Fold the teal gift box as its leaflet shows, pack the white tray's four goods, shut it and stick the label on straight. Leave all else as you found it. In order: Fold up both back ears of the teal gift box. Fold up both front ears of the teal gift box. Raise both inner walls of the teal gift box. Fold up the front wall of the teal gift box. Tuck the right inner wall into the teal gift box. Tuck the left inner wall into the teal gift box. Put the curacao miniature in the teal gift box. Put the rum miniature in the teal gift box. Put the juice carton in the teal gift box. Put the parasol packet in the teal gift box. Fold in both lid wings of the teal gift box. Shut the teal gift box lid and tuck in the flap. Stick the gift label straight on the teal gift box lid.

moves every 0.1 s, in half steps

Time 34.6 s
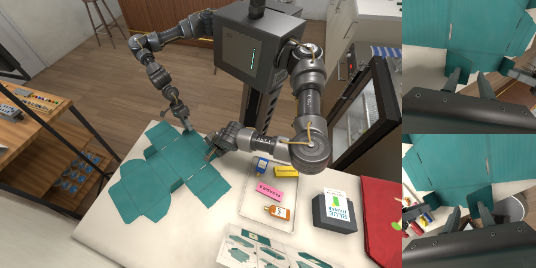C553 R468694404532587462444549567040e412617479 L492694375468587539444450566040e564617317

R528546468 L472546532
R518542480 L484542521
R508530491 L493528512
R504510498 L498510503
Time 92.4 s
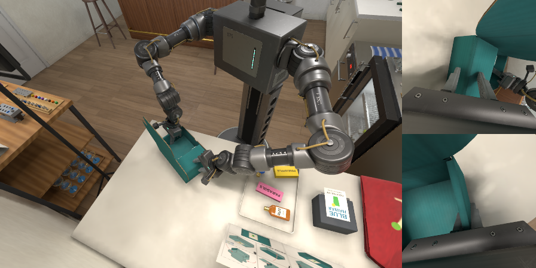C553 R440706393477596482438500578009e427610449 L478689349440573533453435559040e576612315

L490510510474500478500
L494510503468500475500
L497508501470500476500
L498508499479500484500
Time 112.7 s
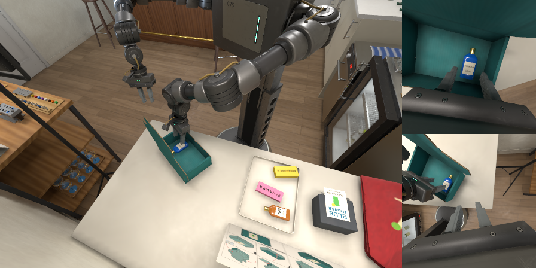C553 R423649416504595470401508513030e409560492 L456685384483598488439500580053e508590359

L550452437501514498500
L563478419501518498500
L568494410500520500500
L570500411500520500500
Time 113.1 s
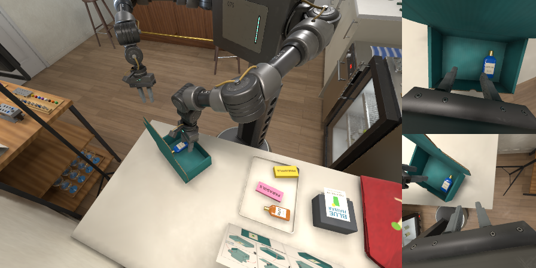C553 R423649415504595470401508513030e409560492 L469681367481598490450500587053e520584342

L569498413500520500500
L570498414500522500500e588480431
L572498410500522500500
L572498410501520498500
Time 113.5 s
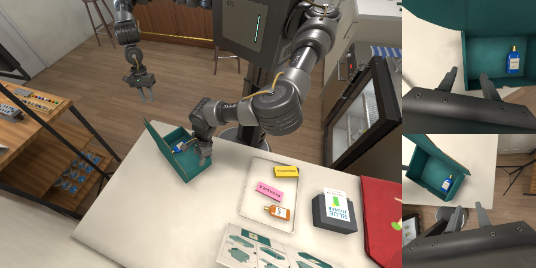C553 R423649416504595470401508513030e409559492 L483681349480598493464500593053e538580328

L571498412501520498500
L569498413500520500500
L574500416500522500500
L578502420500522500500
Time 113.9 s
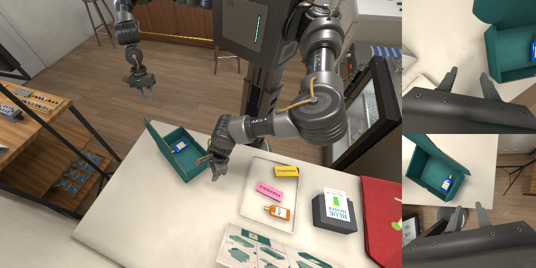C553 R423649415504595470401508513030e409560492 L497681332480598496478499598053e557578319

L583506428500522500500e590486476
L587508433500520500500e592492481
L591510442500520500500e603508485
L595512446500520500500e604518491
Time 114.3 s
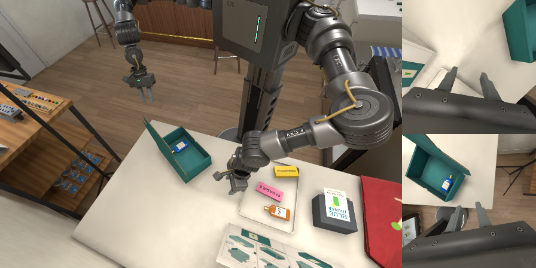C553 R423649416504595470401508513030e409560492 L513682320479598499490499600053e577578314

L599516453498520499500e599512497
L599518456498522499500e591506502
L597518459500522500500e593512507
L600518458500520500500
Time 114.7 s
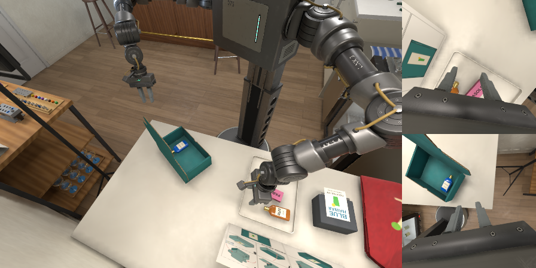C553 R423649415504595470401508513030e409559492 L535686309479598502507500600053e596580314

L600516458500520500500
L600516458500520500500
L600516458500520500500
L597518459500520500500
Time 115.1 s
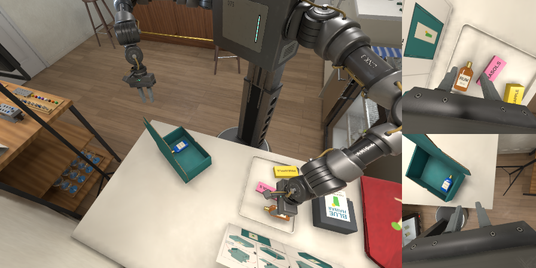C553 R423649415504595470401508513030e409560492 L556689301480598505521500598053e612581317

L576514468500516500500
L542508483e524510507
hold
hold
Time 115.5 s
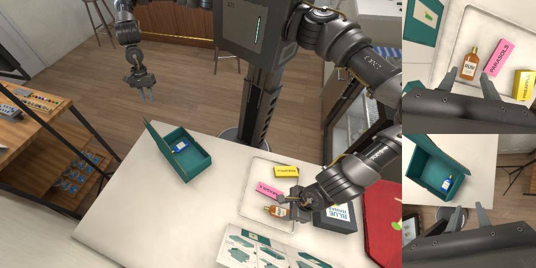C553 R423649415504595470401508513030e409560492 L563691298480598506526499596053e617582319

hold
L499526502500504500505
L501552503500508500500
L501560503500508500500
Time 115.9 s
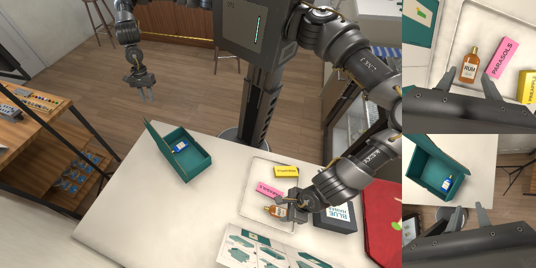C553 R423649416504595470401508513030e409560492 L563697298480598507530499595058e615585318

L499552502
L499542502
L501530503
L500516500
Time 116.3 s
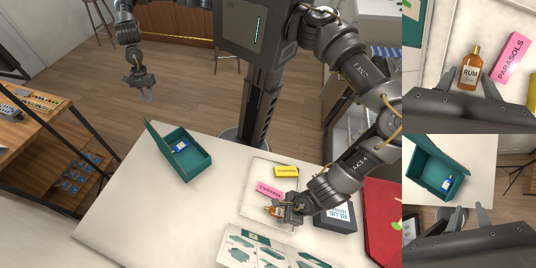C553 R423649415504595470401508513030e409560492 L563705298480598507531499595058e611590318

hold
hold
hold
L500500500500502500497
L500502500500502500496
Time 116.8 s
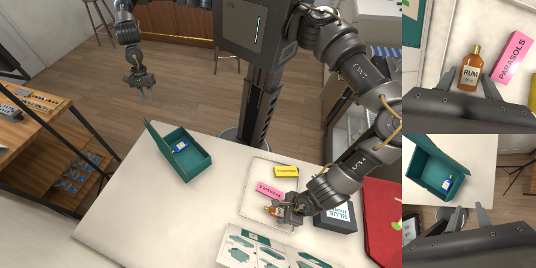C553 R423649415504595470401508513030e409560492 L563706298480598507531500595057e610590318

hold
L499500502498500499497
hold
L502500501500500500497
